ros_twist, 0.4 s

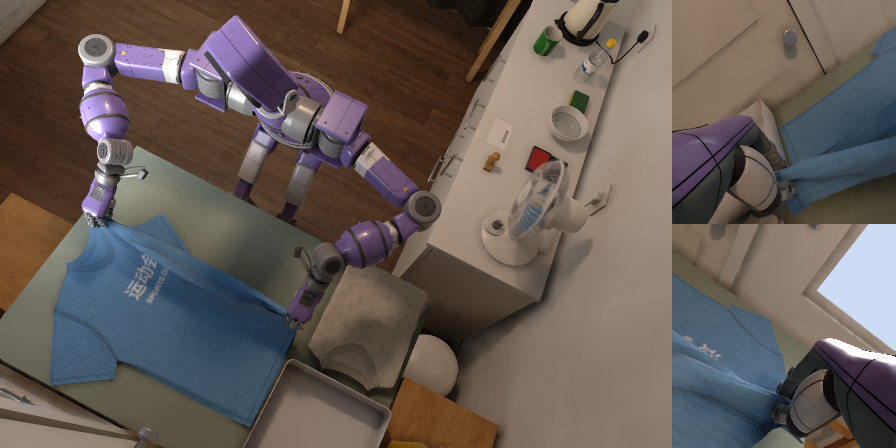R 529 -288 931, 14 0 -99, 99 -1 14, 0, tips 18 41 123, 22 55 126, 5 55 125, -12 48 122. L 531 309 929, 13 0 -99, -99 0 -13, 1, tips 16 -42 122, 18 -58 126, 5 -58 125, -13 -51 122. Base. Camera 916 343 2426, -42 -3 -91, -41 90 16

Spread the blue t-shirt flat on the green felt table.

right_twist: {linear: {x: 0.016, y: -0.001, z: 0.016}, angular: {x: 0.01, y: -0.01, z: 0.00}}
right_gripper: {position: 0.000}
right_thumb: {thumb_x: 0.000, thumb_y: 0.000, thumb_z: 0.000}
right_index: {index_x: 0.000, index_y: 0.000, index_z: 0.000}
right_middle: {middle_x: 0.000, middle_y: 0.000, middle_z: 0.000}
right_ring: {ring_x: 0.000, ring_y: 0.000, ring_z: 0.000}
left_twist: {linear: {x: 0.017, y: -0.001, z: 0.015}, angular: {x: 0.00, y: -0.03, z: 0.00}}
left_gripper: {position: 0.001}
left_thumb: {thumb_x: -0.002, thumb_y: 0.023, thumb_z: 0.017}
left_index: {index_x: 0.000, index_y: -0.011, index_z: 0.006}
left_middle: {middle_x: 0.000, middle_y: -0.005, middle_z: 0.004}
left_ring: {ring_x: 0.000, ring_y: -0.005, ring_z: 0.000}
cmd_vel: {linear: {x: 0.000, y: 0.000}, angular: {z: 0.000}}
